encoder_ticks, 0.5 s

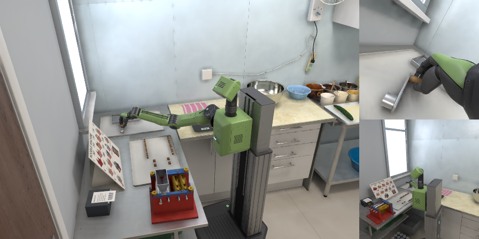R joints 43 47 55 -64 55, 583 -688 863, 26 -21 -94, 24 -93 27, 17, tips 16 30 124, 24 61 126, 7 63 125, -10 40 61. Torso joints 564. Base. Camera 778 1279 1973, -27 -83 -49, -94 33 -3
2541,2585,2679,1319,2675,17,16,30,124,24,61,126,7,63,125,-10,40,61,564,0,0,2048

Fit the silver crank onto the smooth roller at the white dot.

2563,2592,2700,1283,2657,2,17,45,119,23,51,123,6,55,122,-10,41,57,564,0,0,2048
